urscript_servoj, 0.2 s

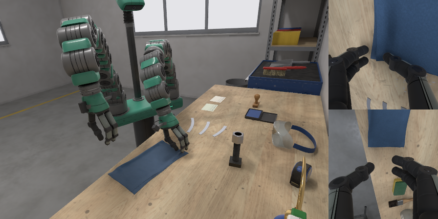R joints 27 15 -3 7 10 33 -43, 715 -442 1073, 13 5 -99, 91 38 15, 31, tips 0 -25 145, 12 23 147, -12 23 147. L joints -36 18 -1 12 -19 22 59, 721 -171 924, 38 10 -92, -89 -24 -39, 26, tips 0 8 145, 12 -34 148, -12 -36 148. Camera 1289 -544 1400, -79 45 -41, 52 85 -6
servoj([0.4723, 0.2694, -0.0558, 0.1278, 0.1800, 0.5704, -0.7487]) # right
rq_move(192) # right
set_thumb([0.000, -0.025, 0.145]) # right
set_index([0.012, 0.023, 0.147]) # right
set_middle([-0.012, 0.023, 0.147]) # right
servoj([-0.6365, 0.3060, -0.0117, 0.2169, -0.3373, 0.3763, 1.0367]) # left
rq_move(203) # left
set_thumb([0.000, 0.008, 0.145]) # left
set_index([0.012, -0.034, 0.148]) # left
set_middle([-0.012, -0.036, 0.148]) # left

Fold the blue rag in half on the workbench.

rq_move(191) # right
set_index([0.012, 0.024, 0.147]) # right
servoj([-0.6392, 0.3028, -0.0106, 0.2088, -0.3296, 0.3909, 1.0255]) # left
rq_move(192) # left
set_index([0.012, -0.040, 0.148]) # left
set_middle([-0.012, -0.042, 0.147]) # left
